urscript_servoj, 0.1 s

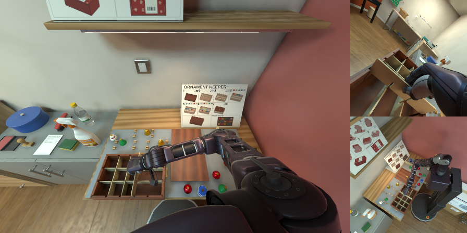R joints 42 29 -86 118 26 -49 23, 329 92 112, 7 13 -99, 34 93 14, 0, tips 12 35 103, 20 44 105, 5 44 105, -9 36 47, -17 32 45. Torso joints 827. Base. Head -20 50. Camera 123 -28 704, 60 -22 -77, -34 -94 0
servoj([0.7299, 0.4978, -1.5023, 2.0545, 0.4621, -0.8593, 0.3986])
rq_move(255)
set_thumb([0.012, 0.035, 0.103])
set_index([0.020, 0.044, 0.105])
set_middle([0.005, 0.044, 0.105])
set_ring([-0.009, 0.036, 0.047])
set_little([-0.017, 0.032, 0.045])
set_torso([0.827])
set_base([0.000, 0.000, 0.0000])
set_head([-0.3497, 0.8743])

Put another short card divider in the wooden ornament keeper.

servoj([0.7164, 0.4943, -1.5069, 2.0306, 0.4509, -0.8385, 0.3920])
set_thumb([0.018, 0.069, 0.081])
set_index([0.015, 0.025, 0.094])
set_middle([0.003, 0.025, 0.093])
set_ring([-0.009, 0.036, 0.046])
set_little([-0.016, 0.032, 0.046])
set_base([0.000, 0.000, 0.0002])
